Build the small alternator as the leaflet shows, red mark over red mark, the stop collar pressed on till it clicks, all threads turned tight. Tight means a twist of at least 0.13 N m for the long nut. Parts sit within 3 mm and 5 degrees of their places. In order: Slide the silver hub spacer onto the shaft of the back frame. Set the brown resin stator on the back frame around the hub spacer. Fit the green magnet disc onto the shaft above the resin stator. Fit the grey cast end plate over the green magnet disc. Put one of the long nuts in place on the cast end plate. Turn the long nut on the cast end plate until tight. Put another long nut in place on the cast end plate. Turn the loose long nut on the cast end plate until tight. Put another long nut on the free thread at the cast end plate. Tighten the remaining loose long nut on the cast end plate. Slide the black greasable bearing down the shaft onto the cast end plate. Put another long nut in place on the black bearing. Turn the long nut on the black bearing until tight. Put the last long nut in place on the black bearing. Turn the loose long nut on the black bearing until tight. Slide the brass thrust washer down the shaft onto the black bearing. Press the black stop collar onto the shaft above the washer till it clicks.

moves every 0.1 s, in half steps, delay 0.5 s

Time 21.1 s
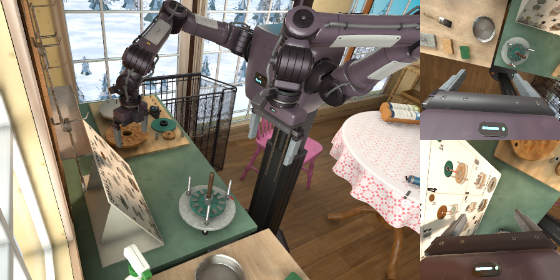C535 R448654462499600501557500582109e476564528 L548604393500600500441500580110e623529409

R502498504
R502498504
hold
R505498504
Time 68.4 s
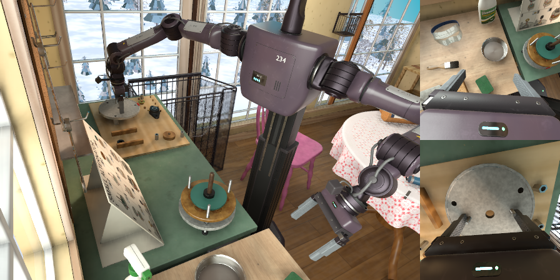C535 R406693582501600500459500591109e472588588 L574647364444583492487501599110e671586417

R573488407
R578488398
R582488396
R582488396
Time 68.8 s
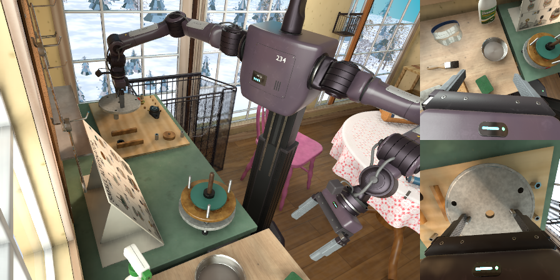C535 R409683578500600500459500591109e476586593 L574646364444583492487501599110e671586417

R581490398
R579488397
R580490395e464496459
R580488395e460490445 Le497496497
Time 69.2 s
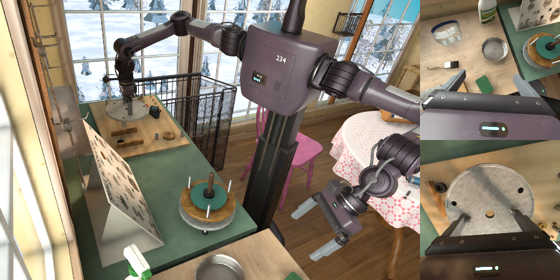C535 R423682559500600501459499591109e480586598 L574647364444583492487501599110e671586417

R579486397e455488436
R578476401e458488428
R577468405e462486421
R572450409e466480419
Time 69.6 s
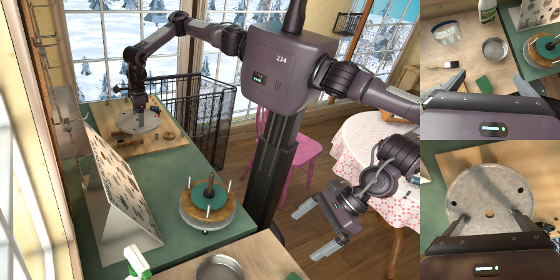C535 R441682536500600501460500591109e477586594 L574647364444583492487501599110e671586417

R568434413499498502500e472474419
R566422415e478458411
R564416418e488430406
R561412421e500412406
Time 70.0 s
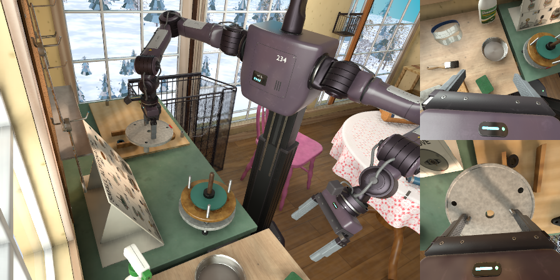C535 R458680513500600501459500591109e468584581 L575647364444583492487500599110e671586417

R560412422e513408409
R561414421e523414410
R563418419e533422411
R565428416e539438410
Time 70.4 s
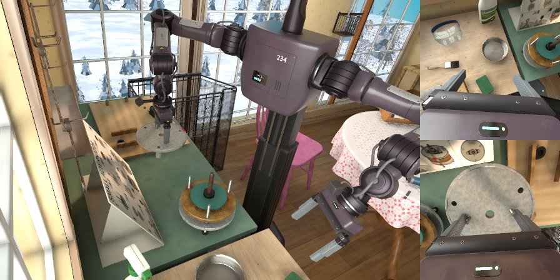C535 R473668493500600500459500591109e462578563 L575647364444583492487501599110e671585417

R566442412e550444406
R570462407e555458400
R573476404e555480397
R574488403e558498397
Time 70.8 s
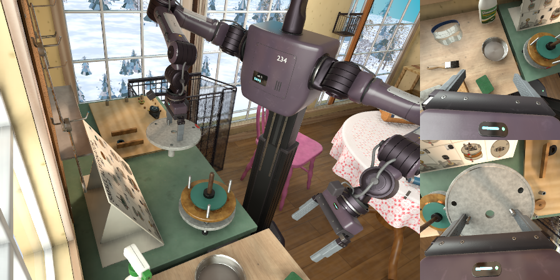C535 R486651476500600501459499591109e464559542 L575647364444583492487500599110e671586417

R572494409e560506404
R560502425e556512421
R546506442e547514438
R525510467e532514459
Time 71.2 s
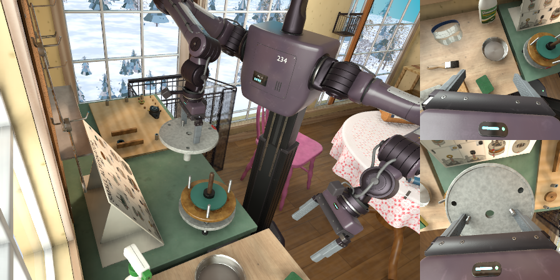C535 R501640456500600501459499591109e475547522 L575647364444583492487500599110e671586417

R512510486e518512476
R501506498e507508488
R499498502e505502494
R499494504e505500497
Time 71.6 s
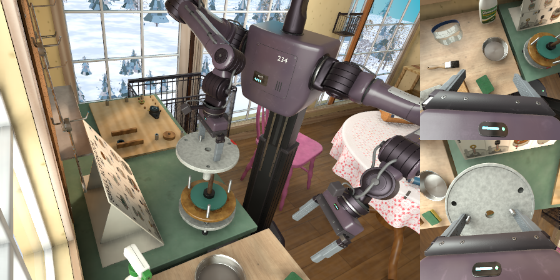C535 R517640435500600501459499591109e487548501 L575647363444583493487500599110e671586417

Re505500497
hold
hold
hold
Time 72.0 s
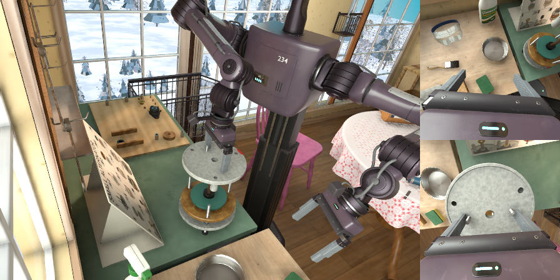C535 R521644430500600500459500591109e491551495 L575647364444583492487500599110e671586417

hold
R498492506
R498492509
hold
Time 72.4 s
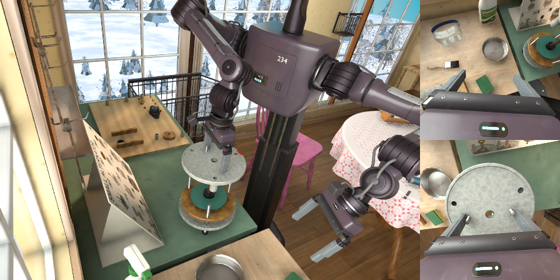C535 R521644430500600500459500591109e491551495 L575647363444583492487500599110e671586417

hold
hold
R500494506
R500500506
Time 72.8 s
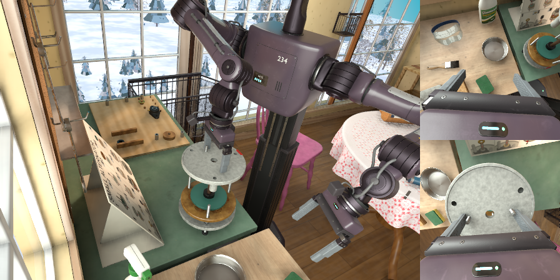C535 R520644430500600500459500591109e491551495 L575647363444583492487500599110e671586417

R500510506498504499500
R500520506498508499500
R500530506500506500500
R502536504
R500534503
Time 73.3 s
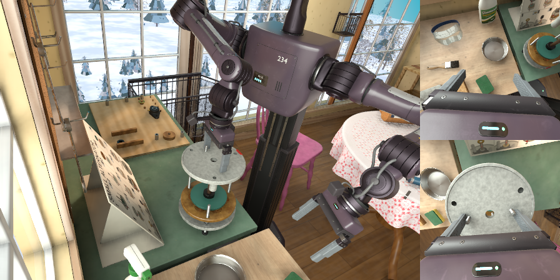C535 R520645430500600500459500591109e491551496 L575647363444583492487500599110e671586417

R502530504500502500500
R500526506
R500522506e507512488
R499516504e506510490
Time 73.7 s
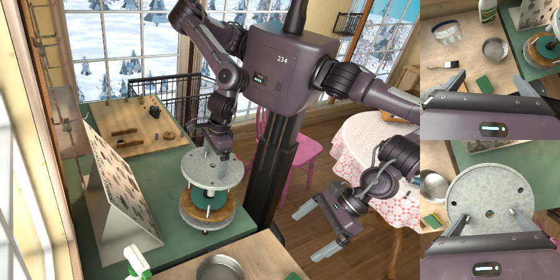C535 R520652431500600500462500593109e489554495 L575647364444583492487500599110e671586417

R500508506e505510491
R502502504e505506494
R500496503e508500494
Re507498495
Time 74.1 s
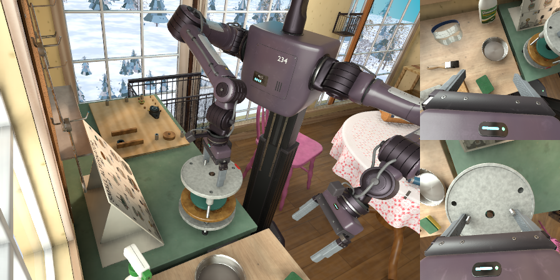C535 R520660430500600500463500593109e489560492 L575647363444583492487500599110e671586417

hold
hold
R499498504
R499510504
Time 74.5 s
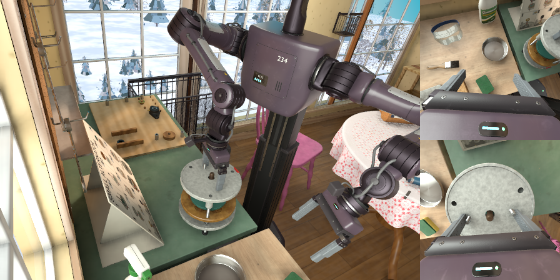C535 R520664430500600500463500593109e489562491 L575647364444583492487500599110e671586417

R500528503
R500542503
R500540503
R499530504
R499512504
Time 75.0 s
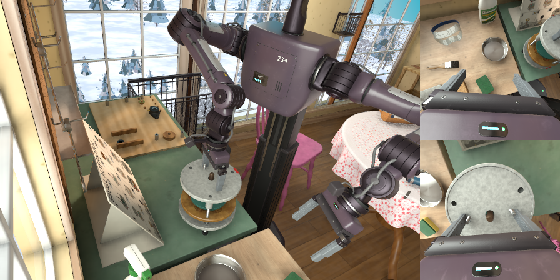C535 R520665430500600500463500593109e489562491 L575647364444583492487500599110e671586417

R499500504500498500500
R500496503
hold
hold
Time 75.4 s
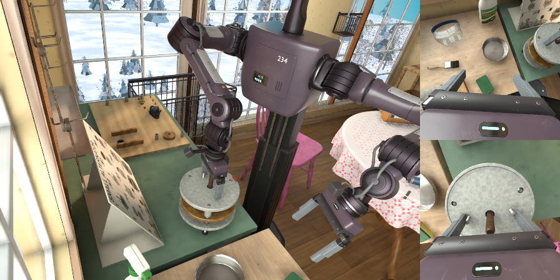C535 R520675430500600500463500593109e490567489 L575647363444583492487500599110e671586417

R500492503500500500500
hold
hold
hold
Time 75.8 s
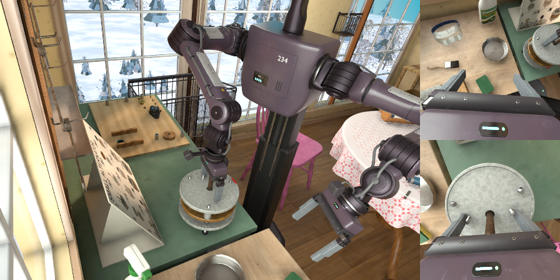C535 R520676430500600500463500593109e490569488 L575647364444583492487500599110e671586417

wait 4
R502492504500500500510
R502498504
hold
hold
hold
R499500504
hold
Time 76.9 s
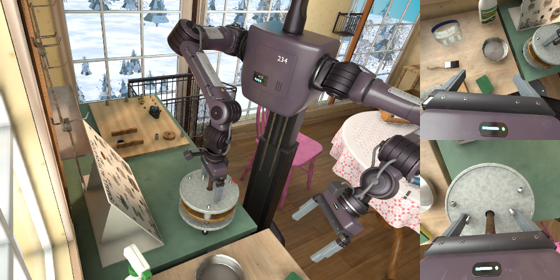C535 R520676430500600500464500593109e490569488 L575647363444583492487500599110e671586417

hold
hold
hold
R499496504
R499490504500498500500
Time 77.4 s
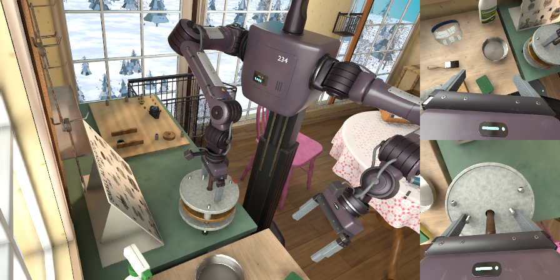C535 R521676430500600500463500593110e490569488 L575647364444583492487500599110e671586417

R500472503
R499452504
R494434508
R487426512500502500495
R470434527500506500500
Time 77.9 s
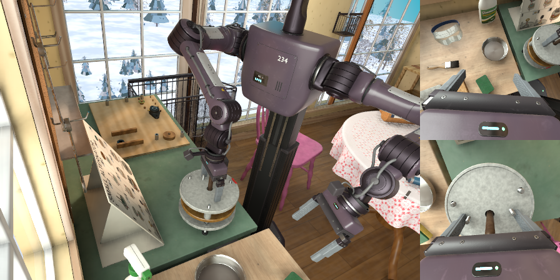C535 R520676430500600501463500593110e490569488 L575647364444583492487500599110e671586417

R447452542500510500488
R428480557500512500500e455480559
R417506571500514500481
R419534581500516500500
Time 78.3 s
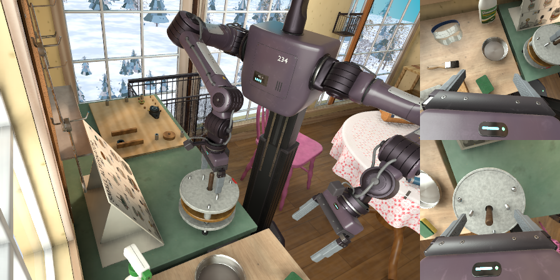C535 R519665431500600500463500593110e489564491 L575647364444583492487500599110e671586417

R426554584500516500493
R434568585500516500500
R439578588500518500492e463536560
R444580589500518500500e466544563
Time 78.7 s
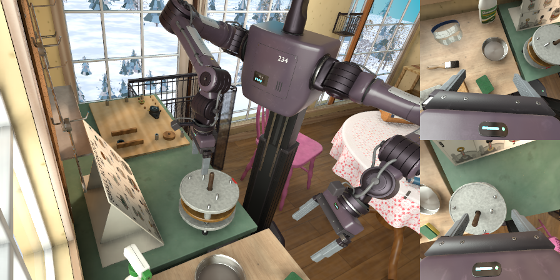C535 R507657441500600500470500595092e481557502 L575647364444583492487500599110e671586417

R445578590500516500492e464560577
R450570597500516500500e467578595
R459558604500518500492e478574607
R476540613499520502500e492556616
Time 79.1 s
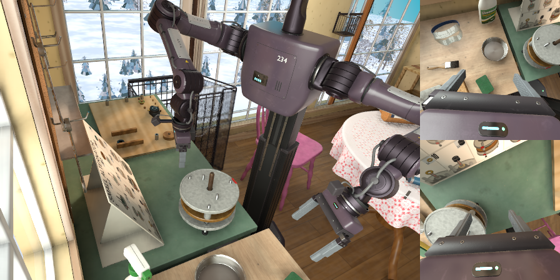C535 R491670459501600500482500598078e469562518 L575647364444583492487500599110e671586417

R491522623500520503490e505536624
R501508629502520501500
R511504632500520500492e540520638
R517500632500522500500
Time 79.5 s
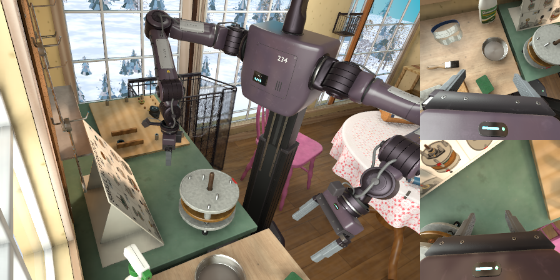C535 R479686479501600500495500600062e461575536 L575647364444583493487500599110e671586417

R523500631500522500492
R532500624500518500500
R538500613500516500496
R535500592500514500500
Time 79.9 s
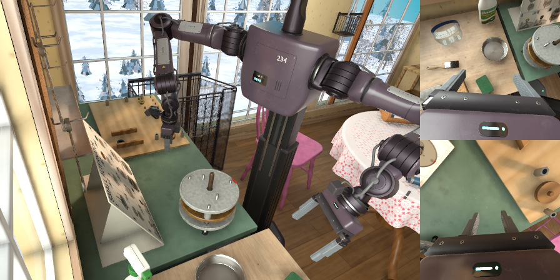C535 R478691505500600500511500599044e462584564 L575647364444583492487500599110e671586417

R530500570502510501500e570484554
R519500542502506501500e542486528
R509500521500504500500
hold
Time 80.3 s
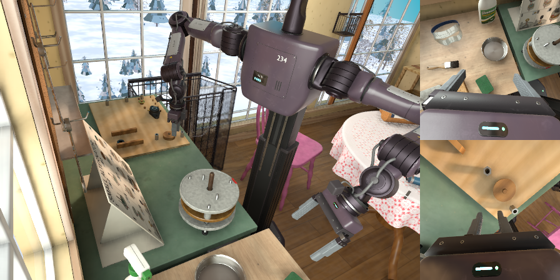C535 R483691533500600499525501597030e479587596 L575647364444583492487500599110e671586417

hold
hold
hold
hold
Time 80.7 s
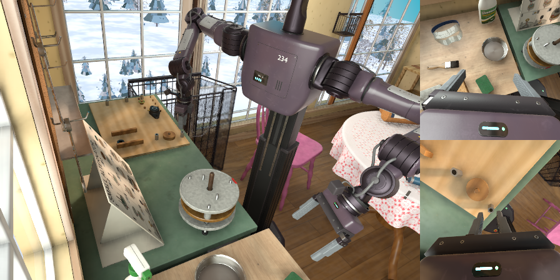C535 R489691546499600500532501595030e496584610 L575647364444583492487500599110e671585417

hold
R503500500
hold
hold
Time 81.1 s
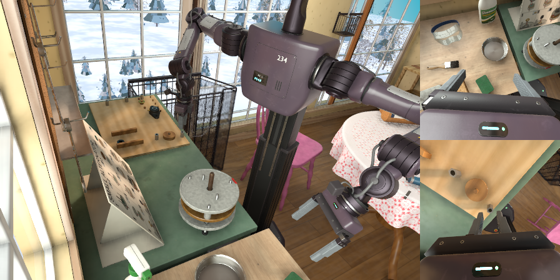C535 R489691546499600500532501595030e497584611 L575647364444583492487500599110e671585417

R502500501
hold
hold
R500504503500504500500
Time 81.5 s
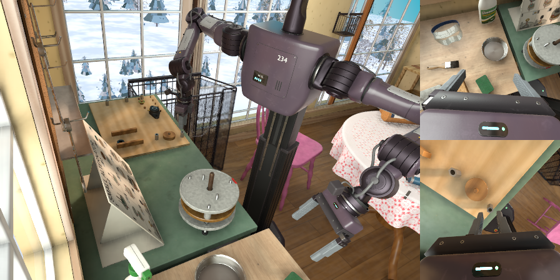C535 R489691546500600500532501595030e497584611 L575647364444583492487500599110e671585417

R502514501501506498500
R502528501501512498500
R500540503500516500500e465496476
R502542504500512500500e459492471
R502538501500506500500
R500524500
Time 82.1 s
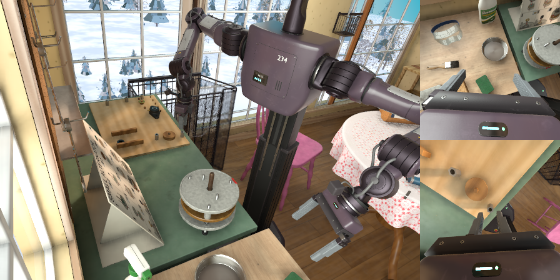C535 R489691546500600500533501594030e496584611 L575647364444583492487500599110e671585417

R502512501
hold
hold
hold
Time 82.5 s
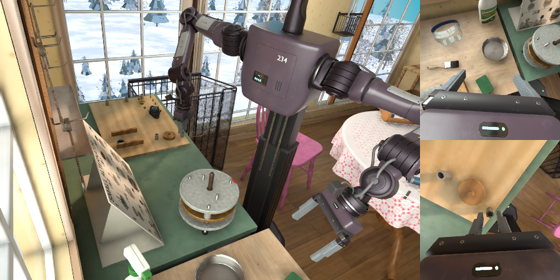C535 R490699546500600501542499591030e489584606 L575647364444583492487500599110e671586417

hold
R502500501500500500470
hold
hold
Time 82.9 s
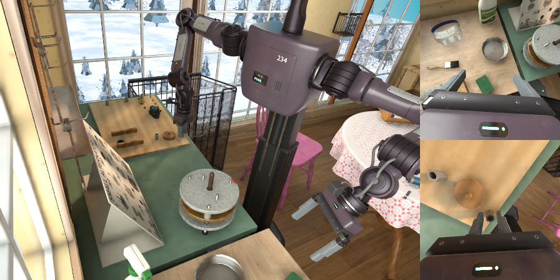C535 R489703546500600501543499590030e486584603 L575647364444583492487500599110e671586417

hold
hold
hold
hold
hold
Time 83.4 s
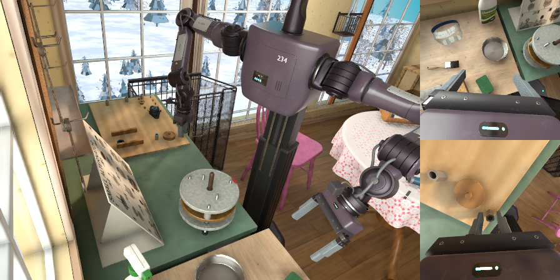C535 R490703546500600501543499590030e486584603 L575647364444583492487500599110e671586417

R500494500
R498488499500498500500
R498478490500490500500
R494466476500480500500
R487454453500460500500
R483446431500440500500
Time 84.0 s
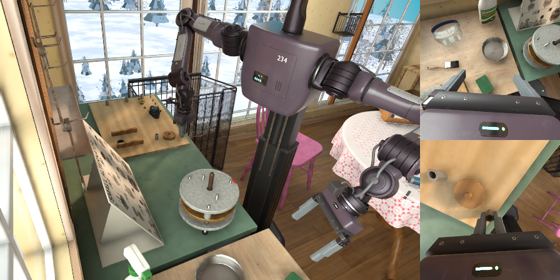C535 R490703546500600501543499590016e486584603 L575647364444583492487500599110e671586417

R478444408500424500500
R478444395500410500500
R488444390500402500500
R498442391500398500500e435496391
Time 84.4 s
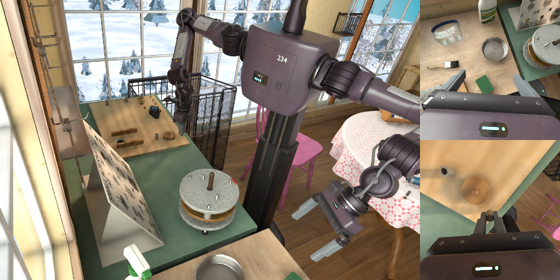C535 R489698543500600500536500593016e486584604 L575647364444583492487500599110e671586417

R505440392500396500500e444482383
R510438391500394500500e457462377 Le497498497
R518442392498392499500e472436369
R521448395498390499500e487418372
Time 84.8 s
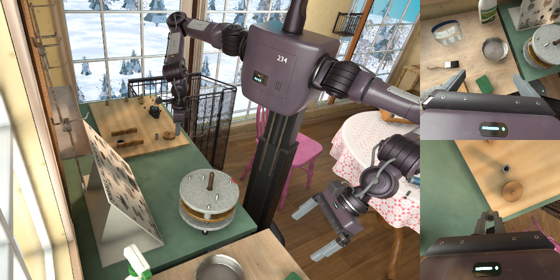C535 R484686524500600500480500598016e474587591 L575647364444583492487500599110e671586417

R531460401500392500500e501424378
R546474408500392500500e512450380
R559490414498390499500e520474386
R568500419498392499500e527482390
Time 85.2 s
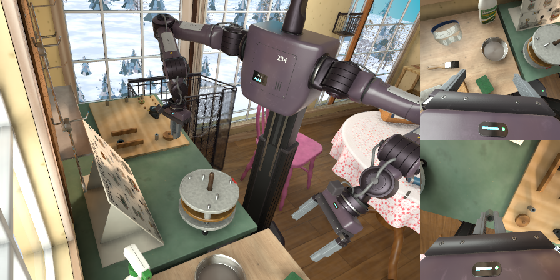C535 R485673499500600501416500554016e462583565 L575647364444583492487500599110e671586417

R574508424498392499500e539486389
R580510424498392499500
R586510426498392499500
R591510433498394499500
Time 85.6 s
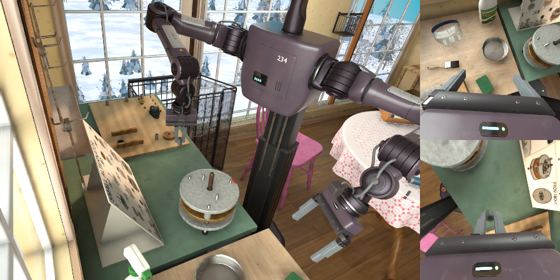C535 R492665477500600501404500474016e462568538 L575647364444583492487500599110e671586417

R596508442498400499500
R596508450500408500500
R582506462499424502500
R563504472498444499500
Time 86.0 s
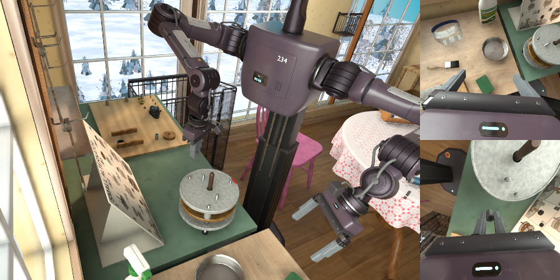C535 R508666459500600501454501411016e470565513 L575647364444583492487500599110e671586417

R536500486498466499500
R517500496498484499500
R504500501498494499500
hold
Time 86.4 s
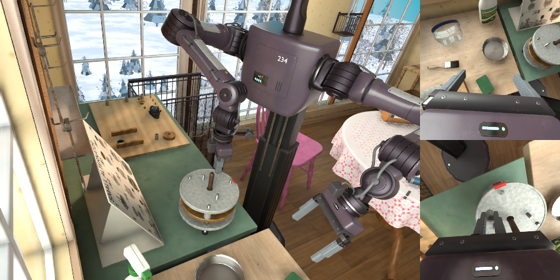C535 R529668444500600501529501404016e486563494 L575647363444583492487500599110e671586417

hold
hold
hold
hold
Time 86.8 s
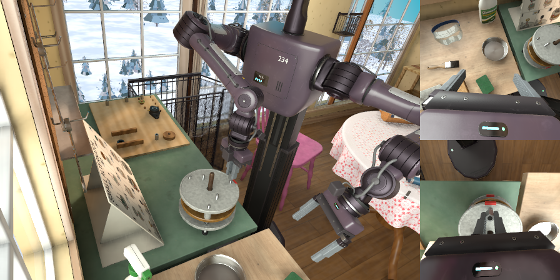C535 R538669440500600500555501417016e493563488 L575647364444583492487500599110e671586417

R499498504
hold
R499498504
hold
